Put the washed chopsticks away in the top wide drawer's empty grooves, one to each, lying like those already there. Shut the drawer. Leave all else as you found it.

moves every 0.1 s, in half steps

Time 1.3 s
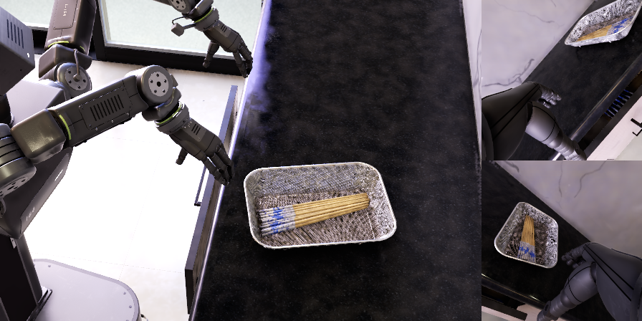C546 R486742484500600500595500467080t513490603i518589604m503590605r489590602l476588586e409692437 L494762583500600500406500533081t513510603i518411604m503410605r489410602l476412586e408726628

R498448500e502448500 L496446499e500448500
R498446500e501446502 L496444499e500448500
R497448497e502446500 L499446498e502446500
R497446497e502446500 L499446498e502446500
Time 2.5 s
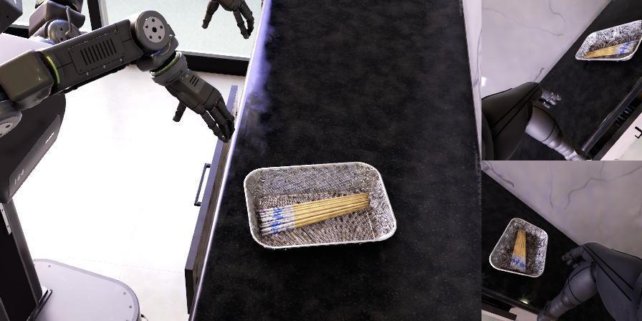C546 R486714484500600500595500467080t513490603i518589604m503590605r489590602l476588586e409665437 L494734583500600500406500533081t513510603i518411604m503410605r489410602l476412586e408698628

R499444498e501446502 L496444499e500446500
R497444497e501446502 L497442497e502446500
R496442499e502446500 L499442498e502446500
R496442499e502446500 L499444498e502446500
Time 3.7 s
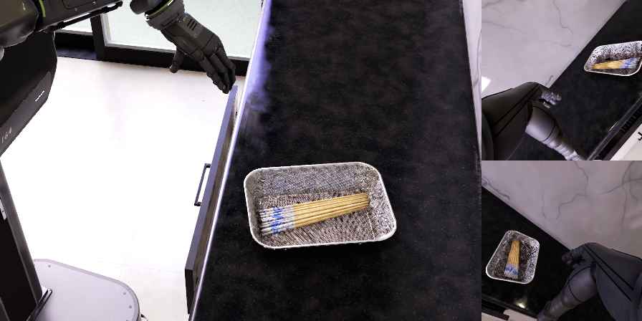C546 R486686484500600500595500467080t513490603i518589604m503590605r489590602l476588586e409637437 L494706583500600500406500533081t513510603i518411604m503410605r489410602l476412586e408670628

R496448499e502448500 L497450497e500448500
R496454499e502448500 L496454499e500448500
R496462499e504454501 L496462499e500454500
R499472498e504466501 L498470500e500466500
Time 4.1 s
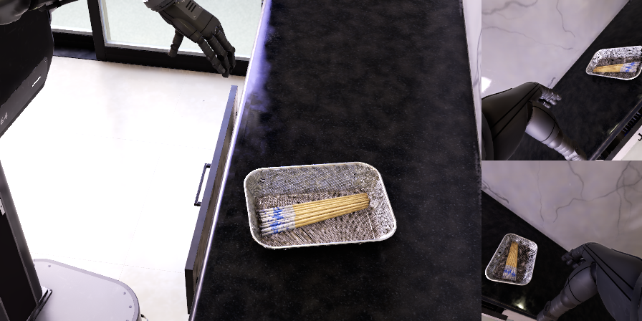C546 R486678484500600500594500467080t513490603i518589604m503590605r489590602l476588586e410628437 L494699583500600500406500533081t513510603i518411604m503410605r489410602l476412586e407661628

R496482499e502480500 L498482500e502480500
hold
R496496499
hold
hold
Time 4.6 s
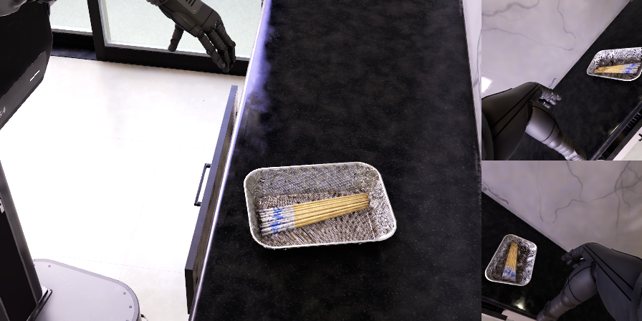C546 R486677484500600500594500467080t513490603i518589604m503590605r489590602l476588586e410625437 L494697583500600500406500533081t513510603i518411604m503410605r489410602l476412586e407659628

L497496497 B501498502
B506491512
B515480527
B525469544
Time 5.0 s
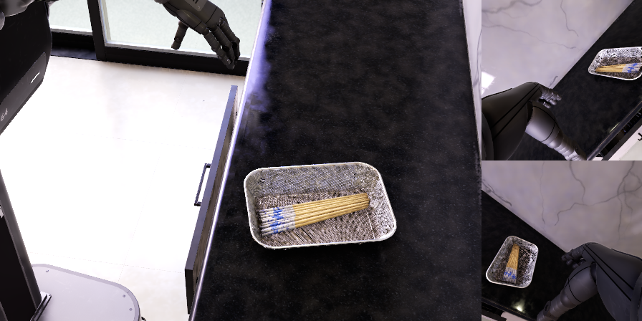C546 R488676485500600500596500472080t513490603i518589604m503590605r489590602l476588586e414625434 L492697584500600499404500528081t513510603i518411604m503410605r489410602l476412586e405659625

B532460556
B537453565
B540450569
B540451569
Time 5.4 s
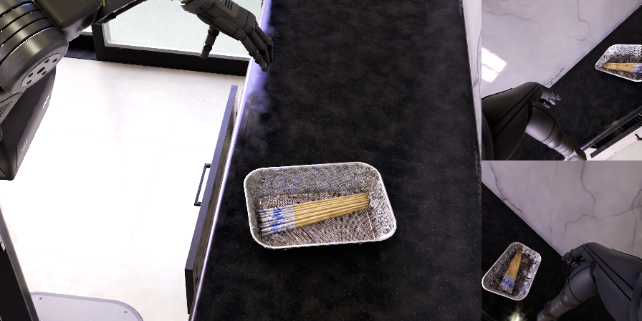C546 R501676482500600500600500490080t513490603i518589604m503590605r489590602l476588586e435625420 L486696581500600500400500510081t513510603i518411604m503410605r489410602l476412586e393659607

B537455564
B531462555
B523471542
B514481526
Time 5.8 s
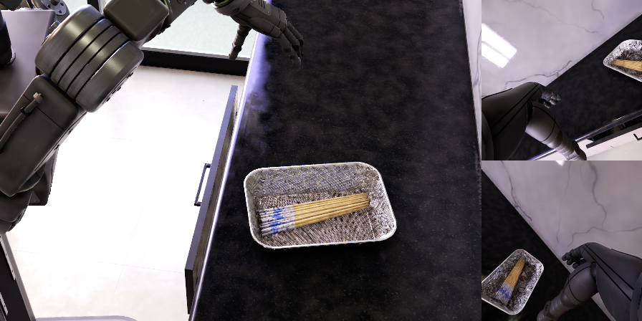C546 R512677484499600500600501505080t513490603i518589604m503590605r489590602l476588586e457625413 L483696579500600500400500495081t513510603i518411604m503410605r489410602l476412586e385659590

hold
hold
hold
hold
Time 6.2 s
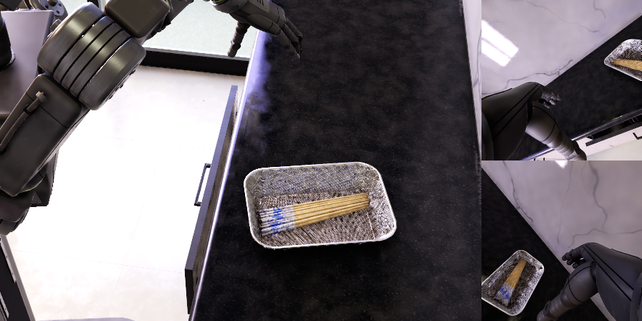C546 R511676485500600500600500506080t513490603i518589604m503590605r489590602l476588586e459625412 L481696580500600499400500495081t513510603i518411604m503410605r489410602l476412586e384659588

hold
R504500491
hold
hold
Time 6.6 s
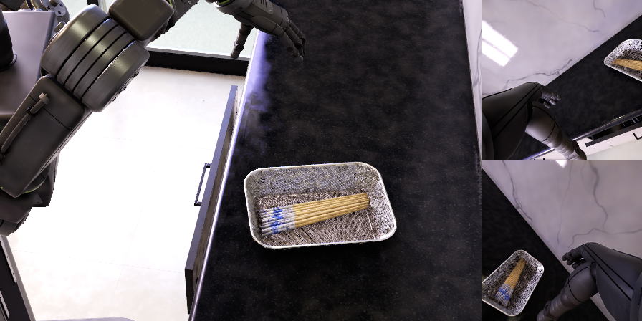C546 R512676484500600500600500506080t513490603i518589604m503590605r489590602l476588586e459625412 L482697579500600500400500495081t513510603i518411604m503410605r489410602l476412586e385659588

hold
hold
hold
hold
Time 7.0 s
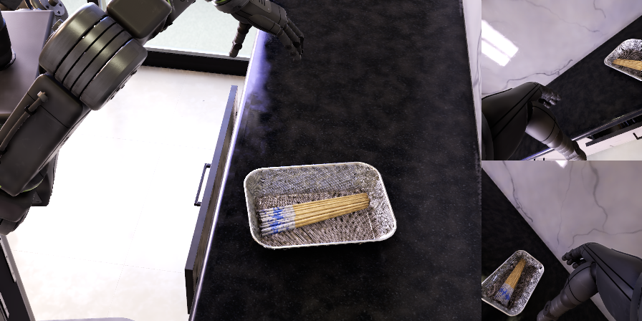C546 R511676485500600500600500506080t513490603i518589604m503590605r489590602l476588586e459625412 L482697580500600499400500495081t513510603i518411604m503410605r489410602l476412586e384659588

hold
Le497474488
Le495438466
Le499408447
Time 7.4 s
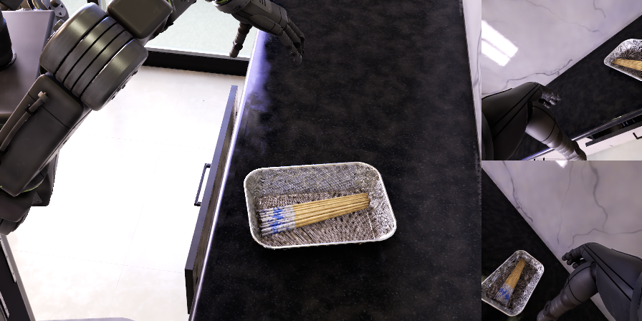C546 R511676485500600500600500506080t513490603i518589604m503590605r489590602l476588586e459625412 L482697580500600499400500495081t513510603i518411604m503410605r489410602l476412586e384655586

Le505398436
Le513402432
Le520412433
R502500491500502500500 L498506496t500496501i500504501m500504500r500505500l500503502e519434447
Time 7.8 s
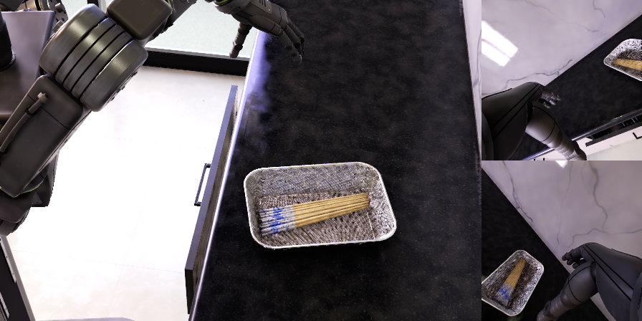C546 R512676484500600500600500506080t513490603i518589604m503590605r489590602l476588586e459625412 L482697580500600500400500495081t513510603i518411604m503411605r489410602l476412586e386638575

R511498478500506500500 L494528491498502496500t500490501i500510501m500510500r500510500l500507504
R523498455500512500500 L489558482499506492500t500489501i500513501m500512500r500512500l500509504e496510509
R538498429500520500500 L483592472498510489500t500489500i500511500m500512500r500511500l501509504e489540534
R546500415500524500500 L480616463499514484500t500492501i500503500m500502500r500505500l501505502e498540539
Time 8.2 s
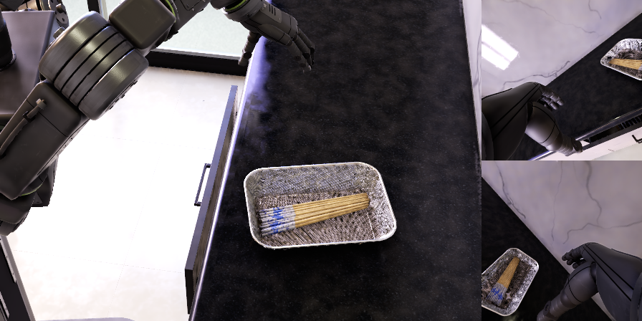C546 R516676477499600500600501498080t513490603i518589604m503590605r489590602l476588586e459626409 L480707577504600499400504498061t513498605i518425605m503424605r490424602l477422591e386637574

R542500417500522500500 L479628457498516483500t500499500m500501500r500501500l500503501e537504518
R531500436500516500500 L479632452496516482500t500495500i500502500m500501500r500502500e608448483
R516500462500510500500 L479632452495516484500t501480498i500511500m500507500e667436470
L480632453496516482500t500499500i500502500m500503500r500502500e680478497
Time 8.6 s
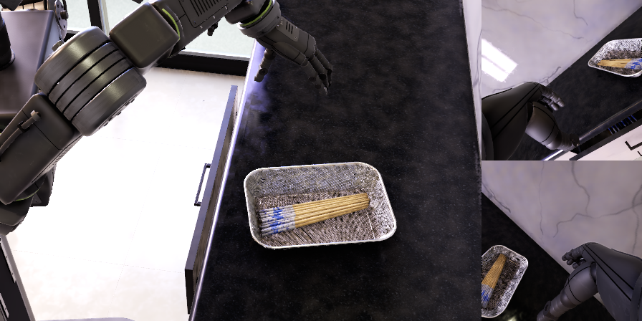C546 R521676467499600500599501489080t513490603i518589604m503590605r489590602l476588586e460627403 L477730569514599496401514507045t513486605i518430606m503427605r490426602l477427592e400632573

L480634457496516482500
R497498500 L478634463499514482500
L475634464498512483500
L476632462498514483500
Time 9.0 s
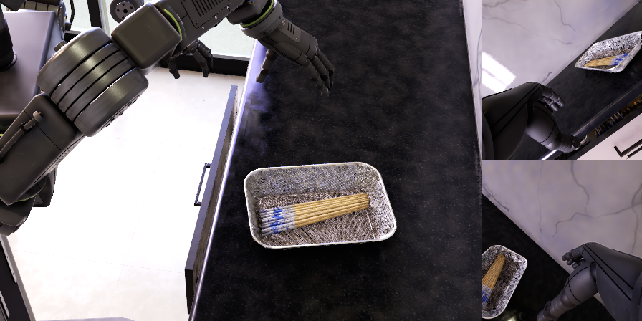C546 R522676467499600500599501488080t513490603i518589604m503590605r489590602l476588586e459627403 L475754563523597493404524516055t513494605i518427606m503426605r490426602l477427592e421644583

L477632458498514483500
L480632457499514482500
L480634457499514482500
L478634459498514483500
